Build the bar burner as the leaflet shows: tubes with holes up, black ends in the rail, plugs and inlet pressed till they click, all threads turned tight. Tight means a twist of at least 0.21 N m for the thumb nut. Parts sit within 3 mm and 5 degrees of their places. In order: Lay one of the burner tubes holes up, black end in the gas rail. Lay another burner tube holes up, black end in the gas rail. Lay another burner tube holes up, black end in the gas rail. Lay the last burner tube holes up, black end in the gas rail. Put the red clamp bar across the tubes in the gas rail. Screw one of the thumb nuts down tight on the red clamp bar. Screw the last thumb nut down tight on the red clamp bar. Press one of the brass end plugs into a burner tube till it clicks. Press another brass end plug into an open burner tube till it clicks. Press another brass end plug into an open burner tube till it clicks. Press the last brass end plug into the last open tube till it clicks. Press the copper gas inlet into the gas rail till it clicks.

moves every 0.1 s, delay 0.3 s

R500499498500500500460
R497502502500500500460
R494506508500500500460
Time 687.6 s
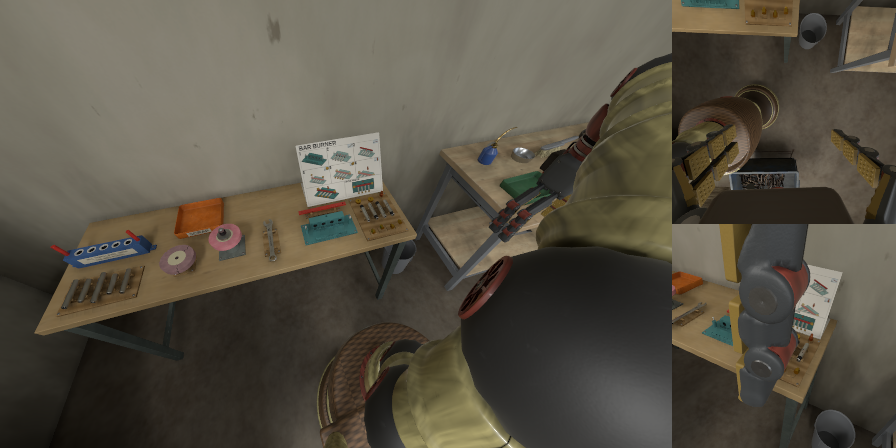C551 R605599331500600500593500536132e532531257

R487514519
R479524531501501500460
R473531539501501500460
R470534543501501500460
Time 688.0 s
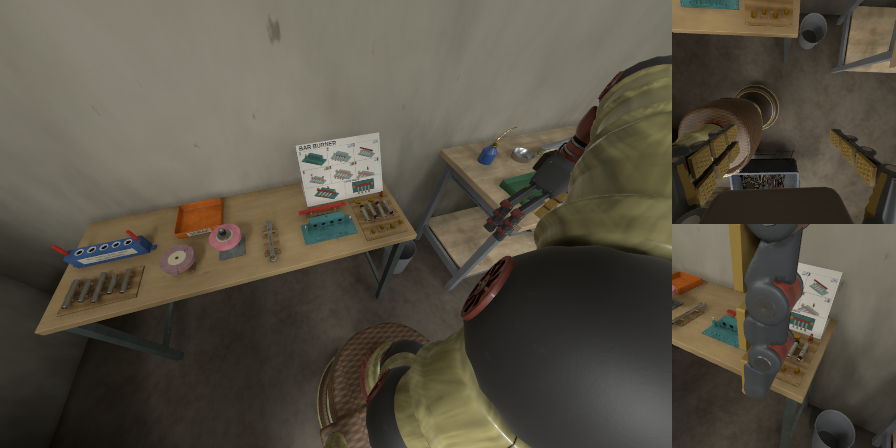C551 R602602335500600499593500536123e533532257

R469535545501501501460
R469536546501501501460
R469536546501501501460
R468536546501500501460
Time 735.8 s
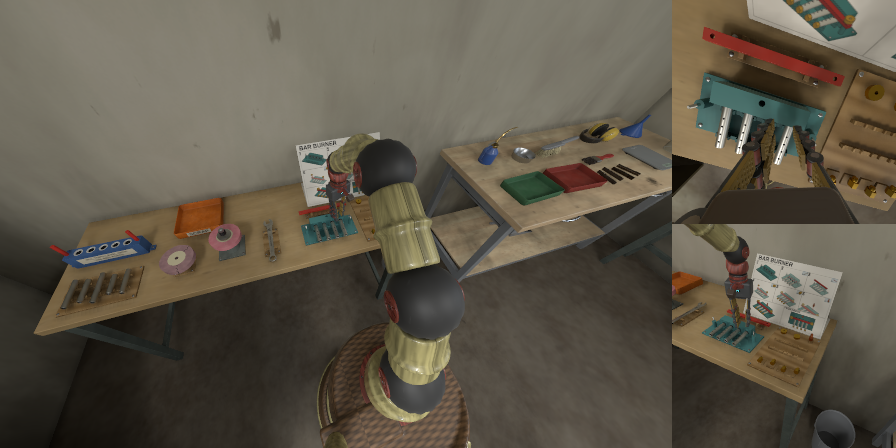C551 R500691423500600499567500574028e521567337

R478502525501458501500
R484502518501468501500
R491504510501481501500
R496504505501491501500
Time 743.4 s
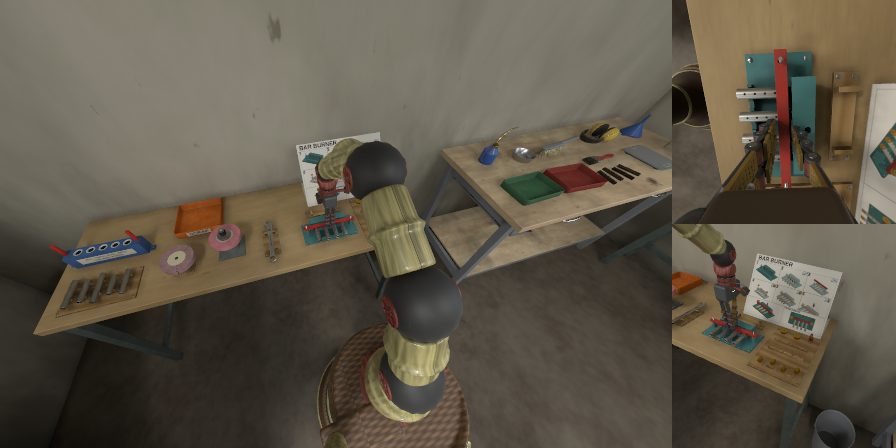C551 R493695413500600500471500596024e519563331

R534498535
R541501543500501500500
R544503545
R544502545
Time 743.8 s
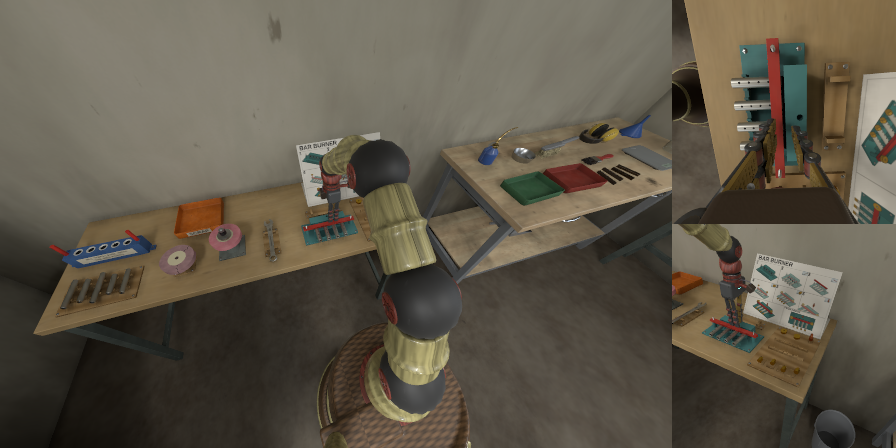C551 R500692421500600499471500596024e523566337

R541501543
R538502539
R530504531
R522506523
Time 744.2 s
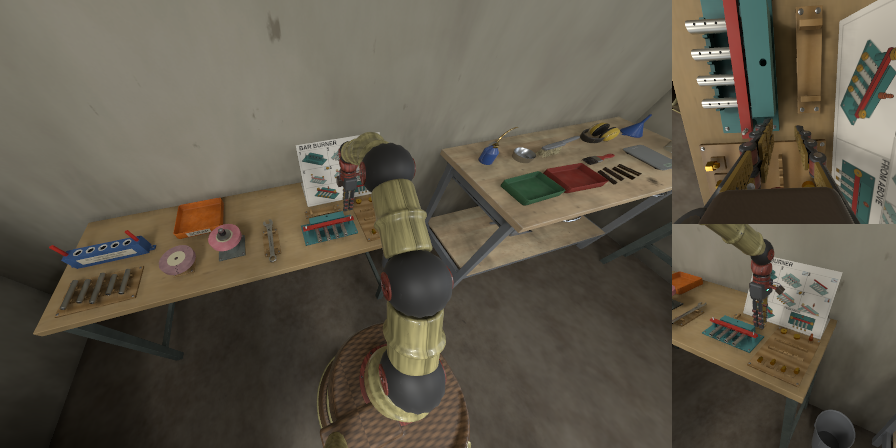C551 R518694440500600498472501596039e530577349

R512506513
R504506504
R499503499
hold
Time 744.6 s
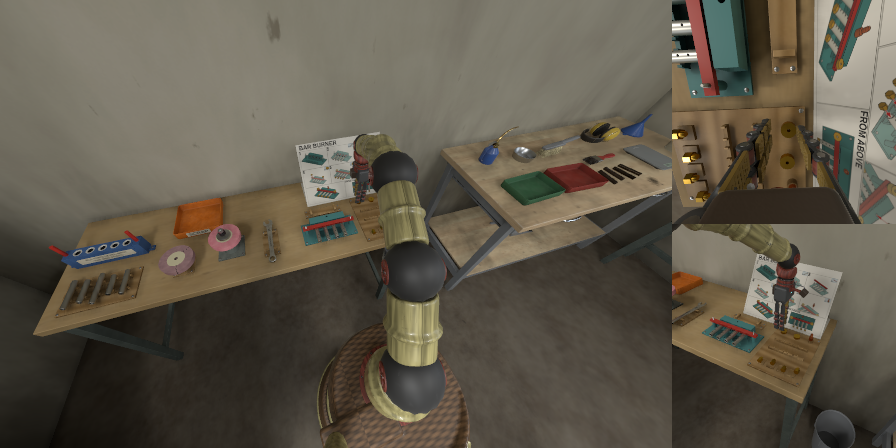C551 R530696453500600499472501596039e535586356

hold
hold
hold
hold
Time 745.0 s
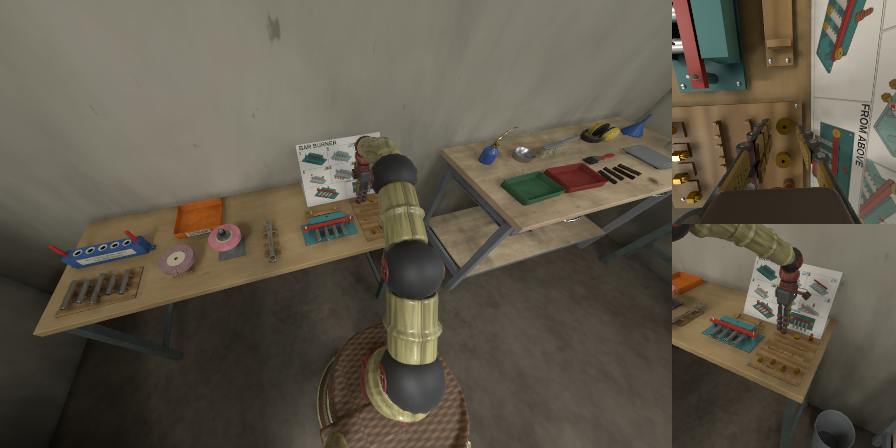C551 R530698454500600499472501596039e535587357

hold
R498497498
hold
R499498498
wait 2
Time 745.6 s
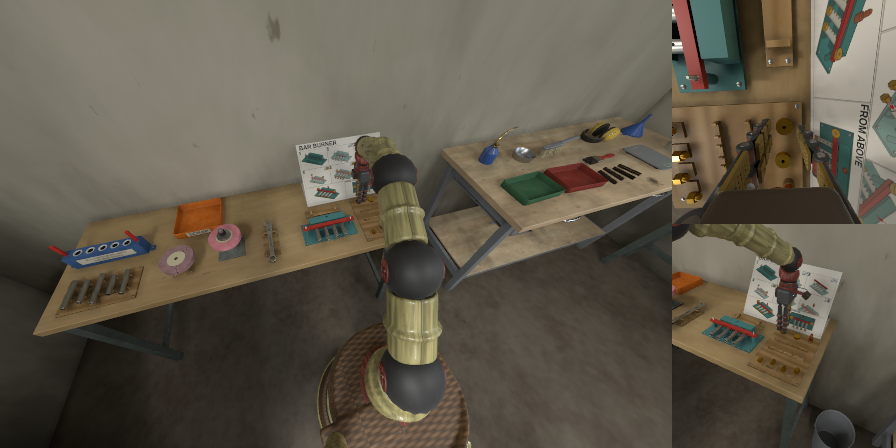C551 R530698454500600499472501596039e535587357

R500502499
R500506499501501500500
R500509498
R500510498
R500509498
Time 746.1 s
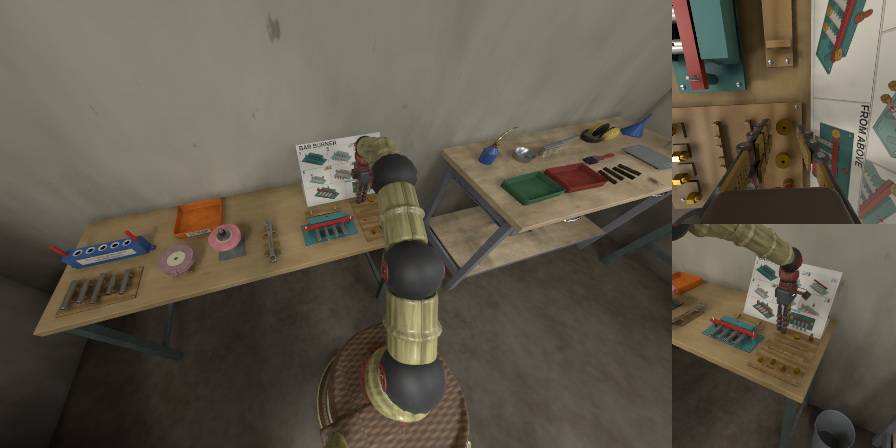C551 R530699454500600500472500596039e535587357

R499506499
hold
hold
R500498498500500500481
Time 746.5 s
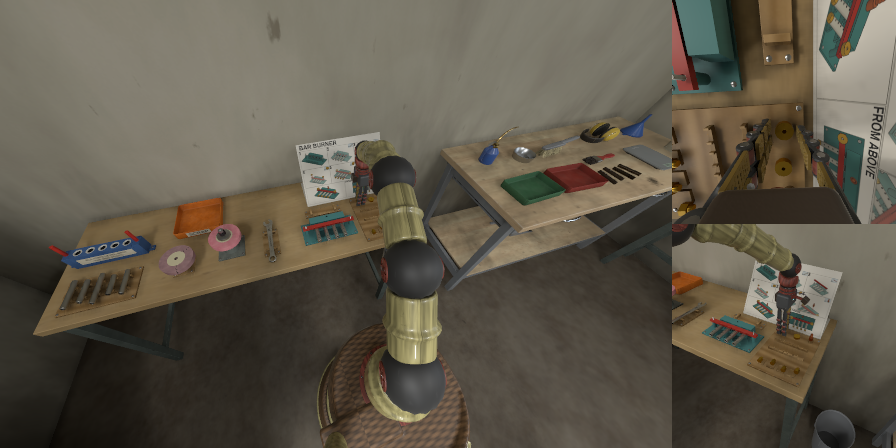C551 R530704454500600500473500596039e535589358

hold
hold
hold
hold
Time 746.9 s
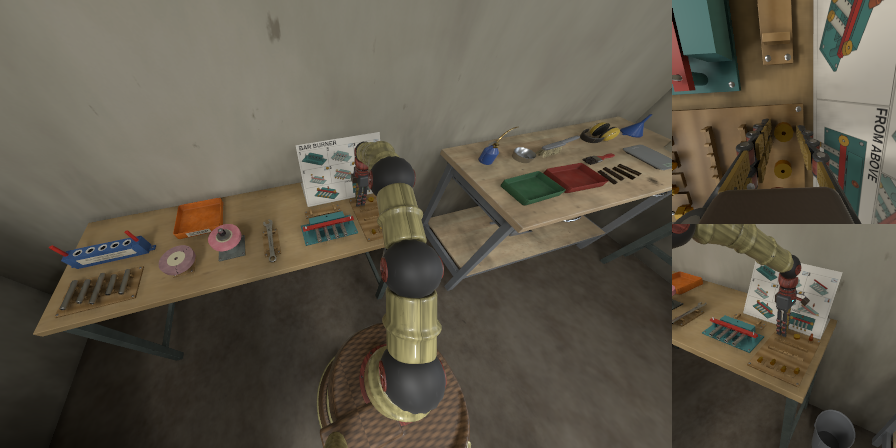C551 R530704454500600500473500596039e535590358

hold
hold
hold
R499498498500500500490
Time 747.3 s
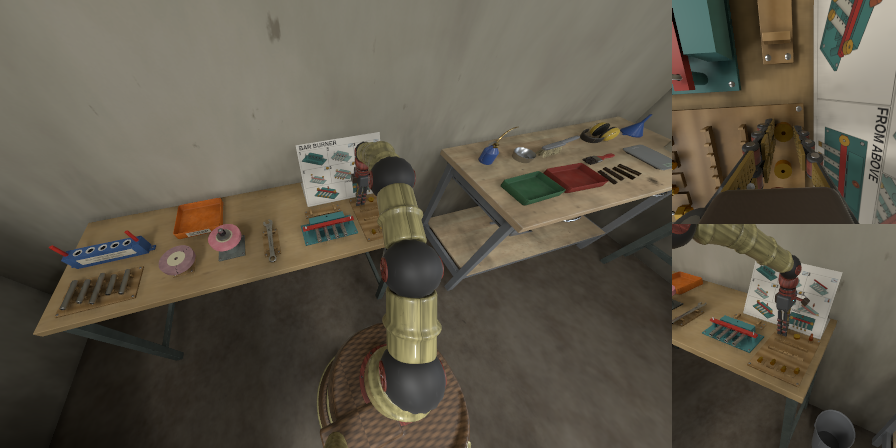C551 R530704454500600500473500596028e535590358

hold
hold
hold
hold
hold
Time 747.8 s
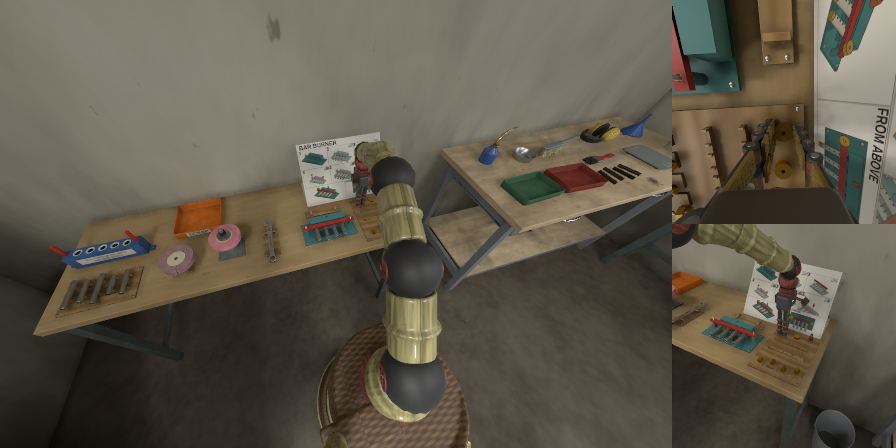C551 R530704454500600500473500596027e535590358

R499493497500498500500
R498487493500494500500
R493482481500482500500
R488479468500469500500
R484476457500457500500
R482476451499450500500
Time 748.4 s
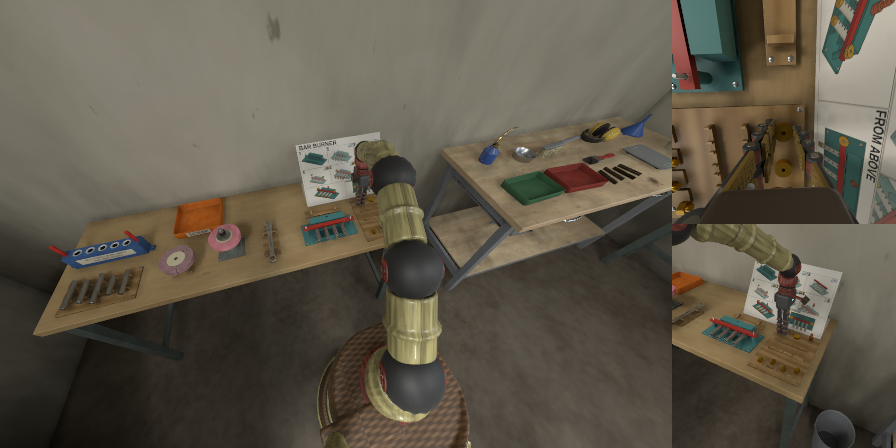C551 R530702452500600500466500594027e534585354

R482478452499451500500
R484481458499456499500
R488487467499465499500
R491494476499474500500
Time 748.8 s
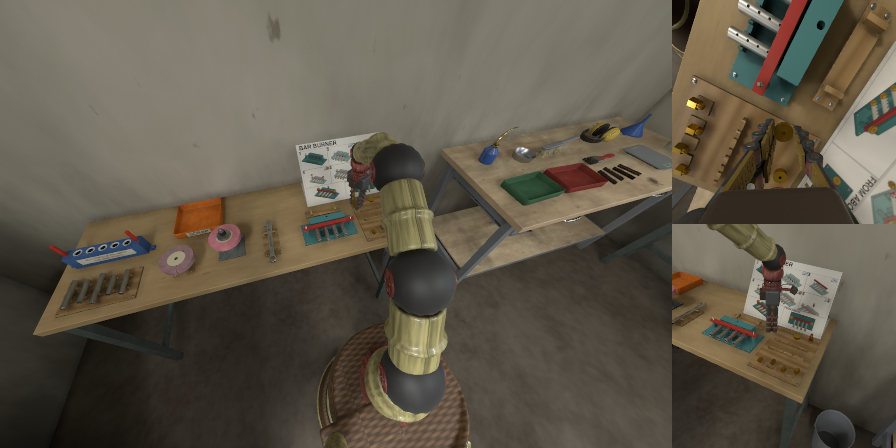C551 R523692434500600500415499553027e531568341

R495500486499485500500
R498503494499494500500
R500503498
hold
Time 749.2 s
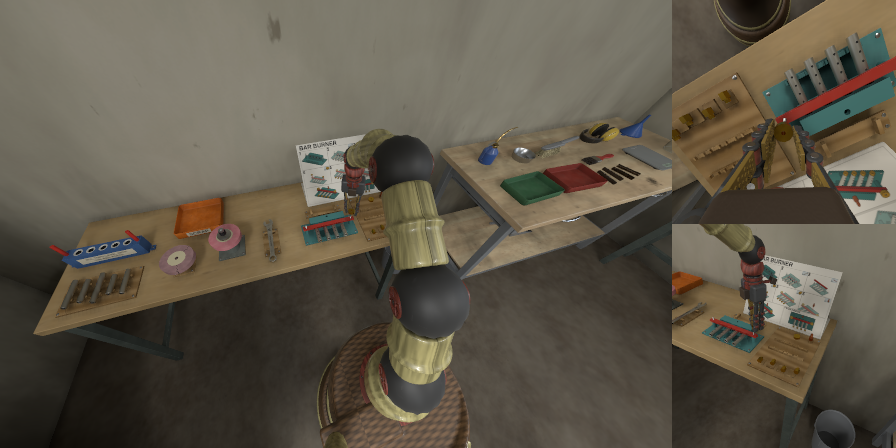C551 R518688422500600500400500509027e530561333

hold
hold
hold
R500498499
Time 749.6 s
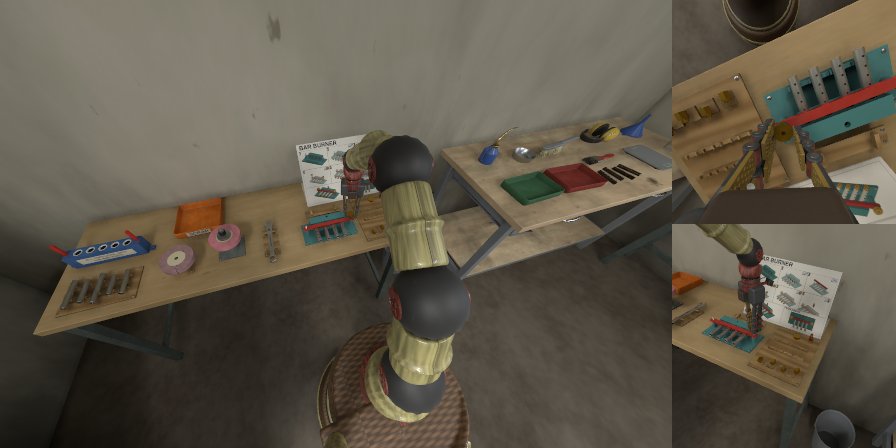C551 R518690420500600499400501506027e530562333

hold
R501498499
hold
hold
hold
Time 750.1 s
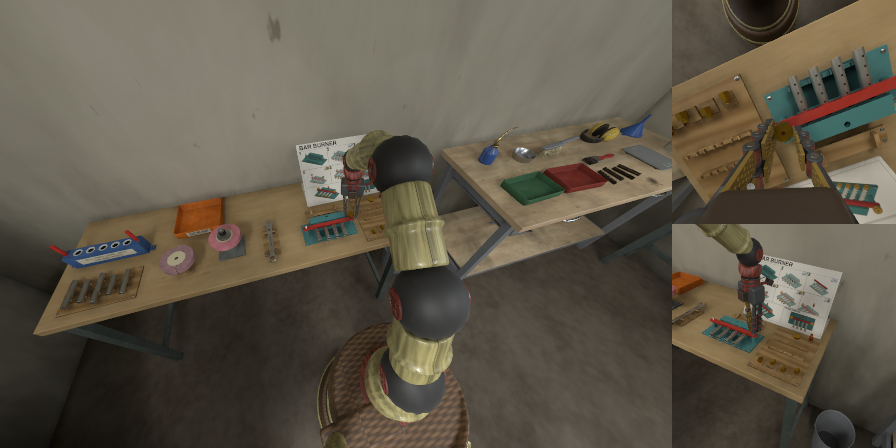C551 R518690421501600499400501506027e530562333

R500499500
R500499500500500501500
R500499500
R500499499
R500500499
R500501499
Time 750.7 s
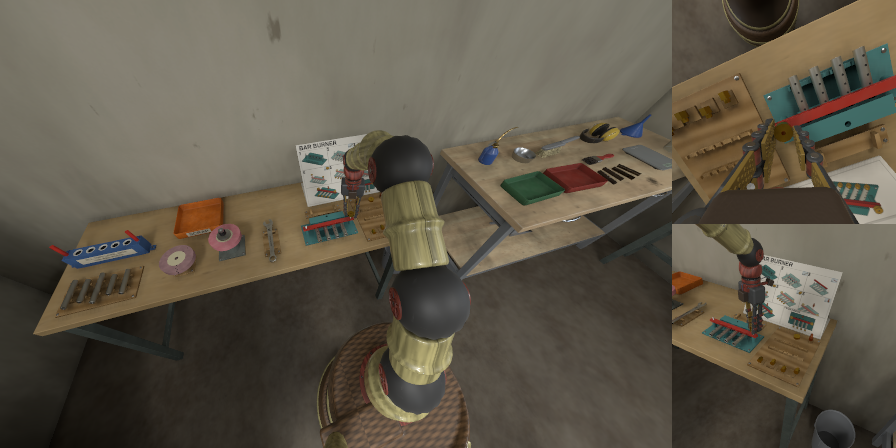C551 R518690421500600499400500506027e530562334

R500502499
R500503499
R500503499
R500502499
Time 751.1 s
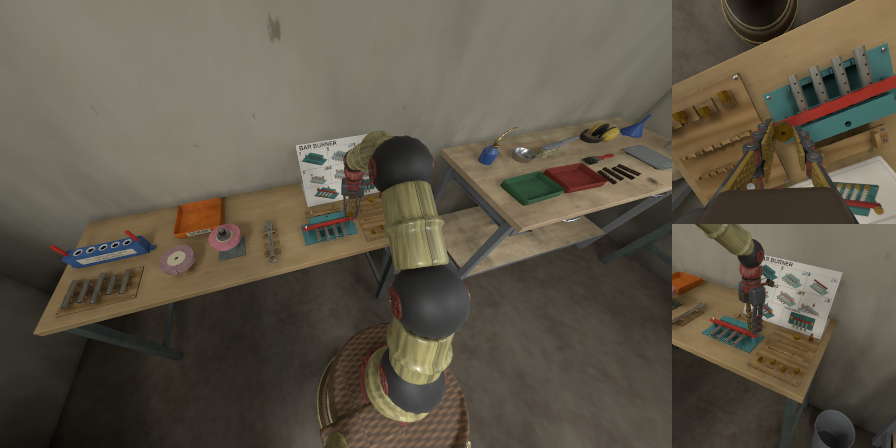C551 R518691421500600499400500506027e530563334

R500502498
R501501498
R501501499
R501502499
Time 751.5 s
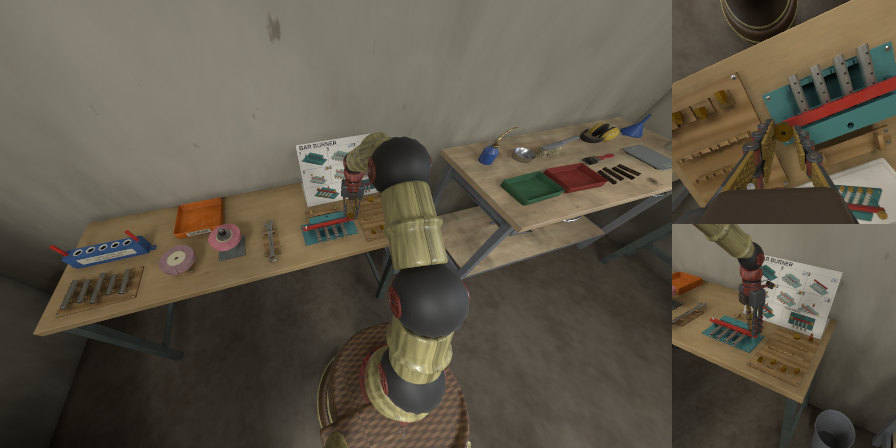C551 R518693421500600499400500506027e530564335

hold
R500498499
hold
hold
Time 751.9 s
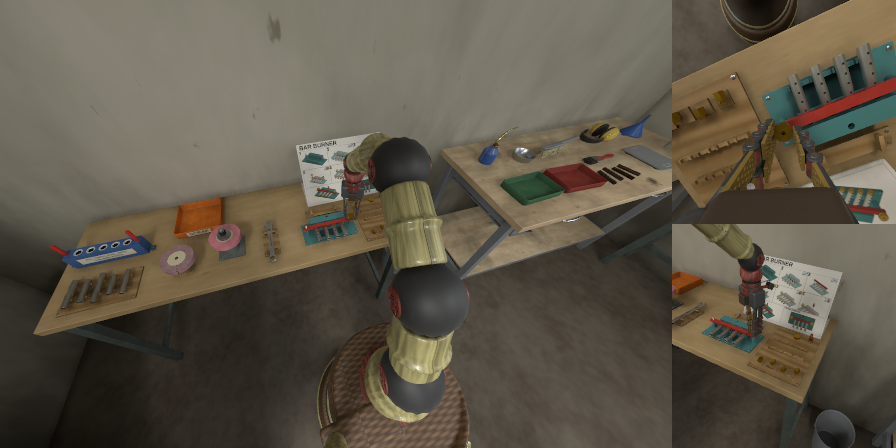C551 R518693421500600500400500506027e530564336

hold
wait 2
R501499499501513500506
R501499499501528500500
R501499499500541500500
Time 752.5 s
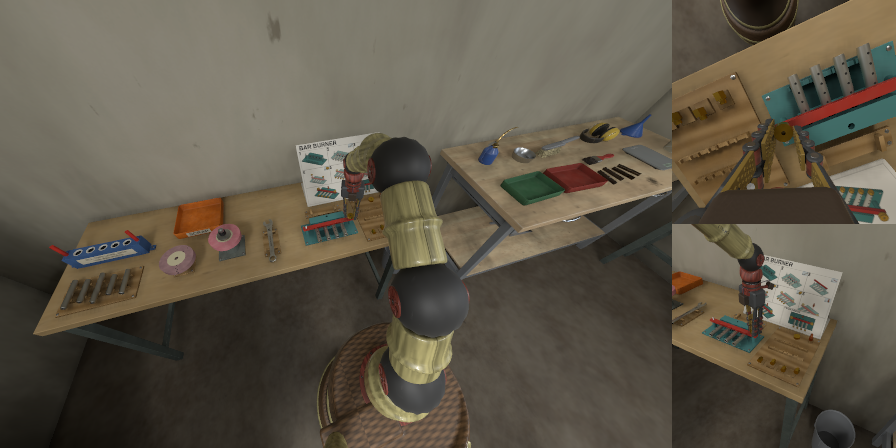C551 R518693421500600499400500506027e530564335

R501499499500550500500
R501499499500554500500
R501499499500555500500
R501499499500555500500
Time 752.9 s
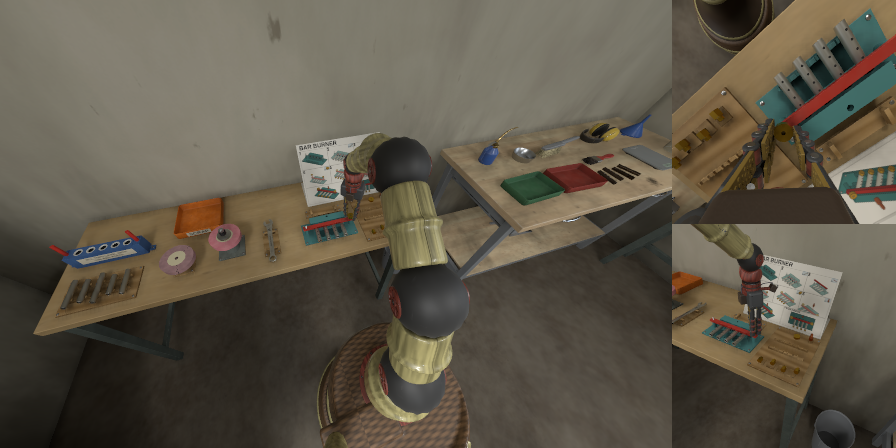C551 R518693421500600500414500551027e530563335

R501499499500555500500
R501499499500555500500
R501499499500555500500
R501499499501555500500
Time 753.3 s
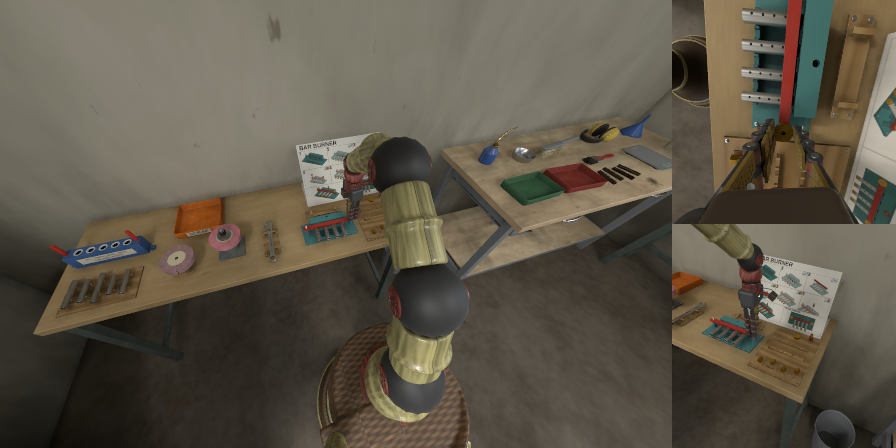C551 R518693421500600500479500598028e530563335

R501499499501555500500
R501499499500555501500
R501499499500555501500
R501499499500555500500
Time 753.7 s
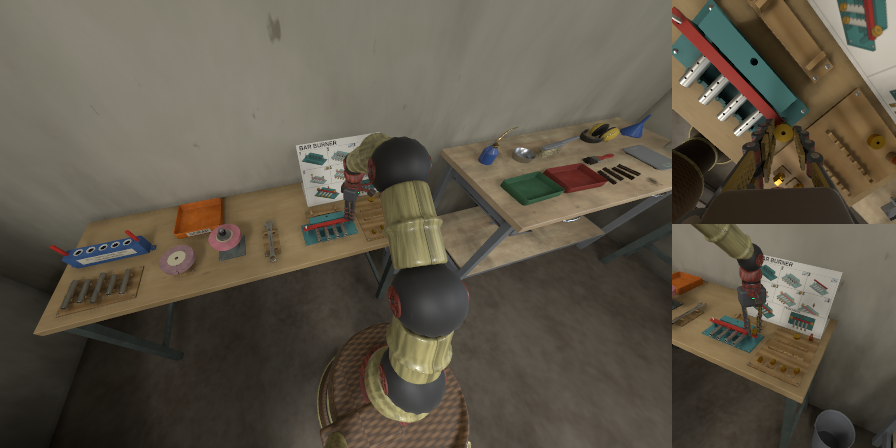C551 R518693421500600500557500582028e530563335

R500499499501556500500
R501499499501556500500
R501499500500555500500
R501499500500555500500
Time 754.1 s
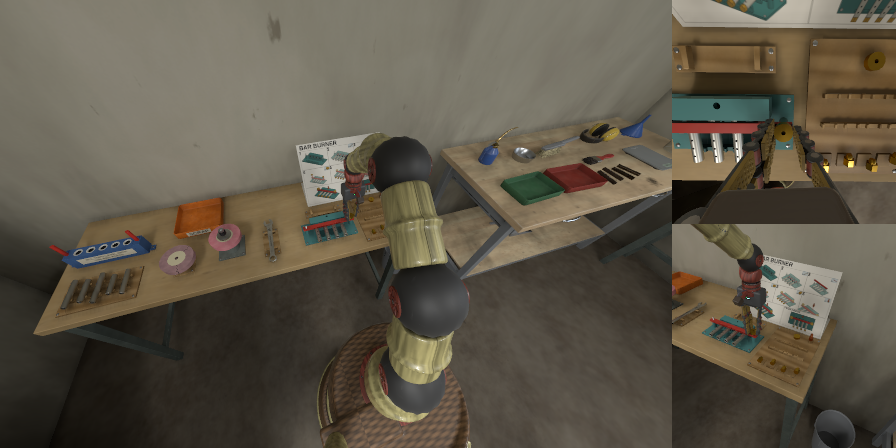C551 R518693421500600500599500513028e530563335

R501499500501555500500
R501499500501555500500
R501499500501555500500
R501499500501555500500
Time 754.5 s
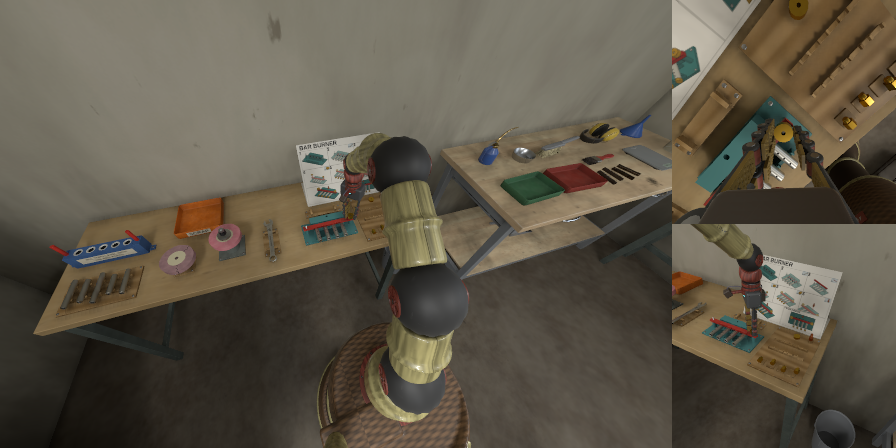C551 R518693421500600500576499435028e530563335

R501499500501555501500
R501499500501555501500
R501499500501555500500
R501499500500555500500
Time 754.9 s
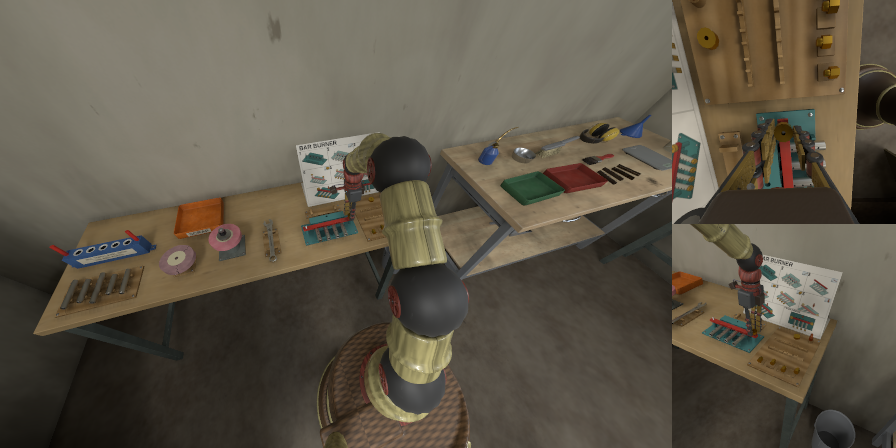C551 R518694421500600500504500400028e530563335

R501499500500554500510
R501499499500546500507
R501499499500534500500
R501499499500519500500
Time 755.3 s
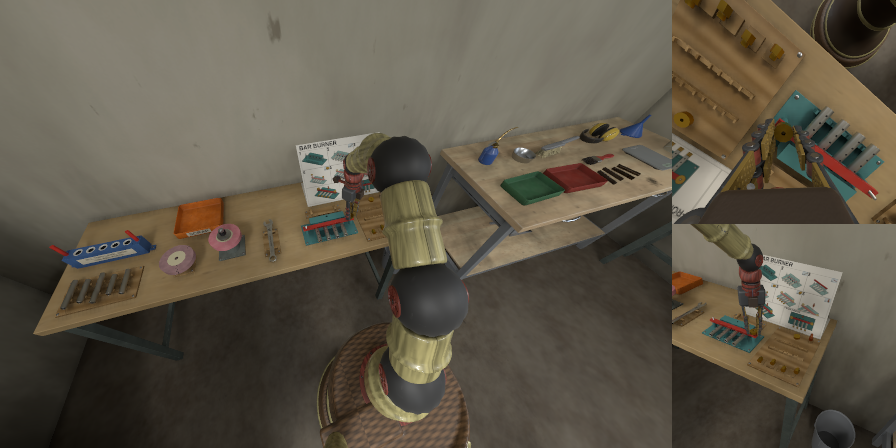C551 R518694421500600500429499429028e530563335

R501499499500504500500
R501499499500487500500
R501498499500473500500
R501498499501460499500
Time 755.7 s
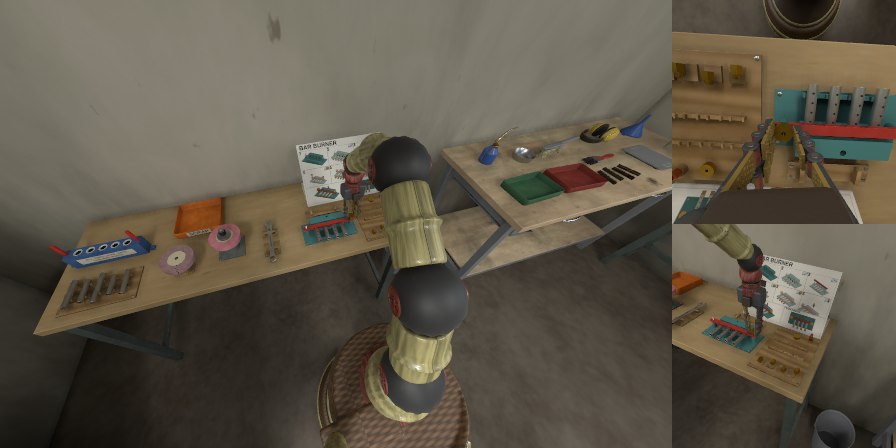C551 R518694421500600500407500464032e530563335

R500498499501450499500
R500498498500446500500
R500498499499445500500
R500499499500445500500
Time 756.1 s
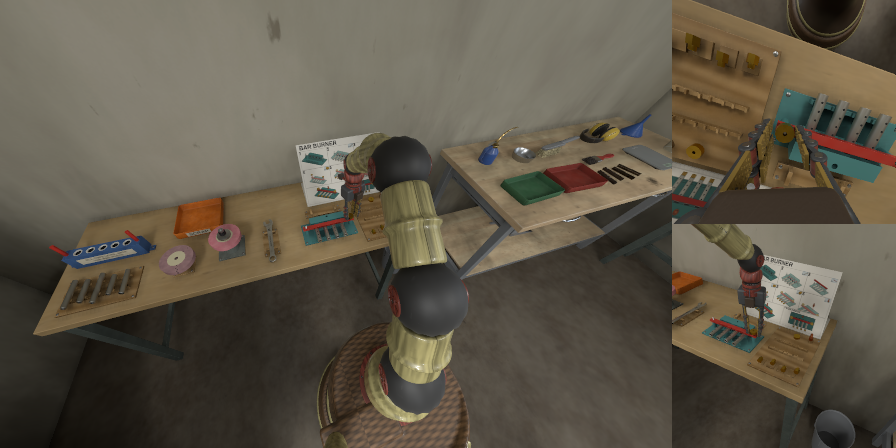C551 R518694421500600500433501426035e530563335

R500499499500445500500
R501498498500445500500
R500498499500445500500
R500498499500445499500
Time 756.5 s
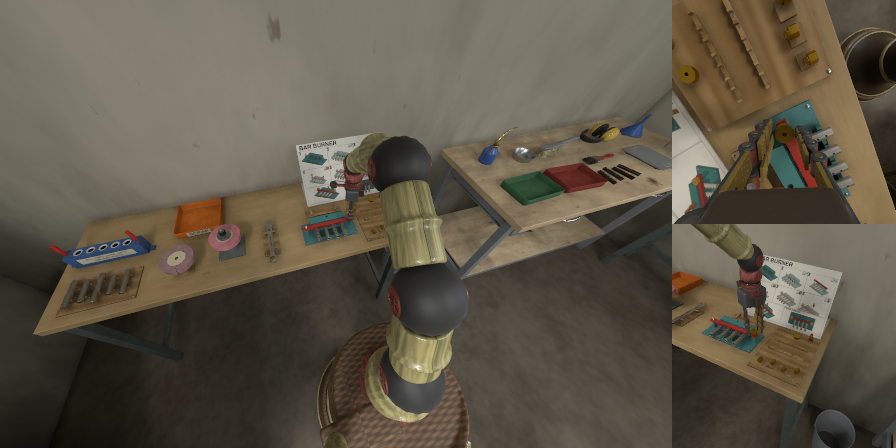C551 R518694421500600500509500400035e530563335

R500498499500445499500
R500498499500445500500
R500499499500445500500
R501499499500445500500
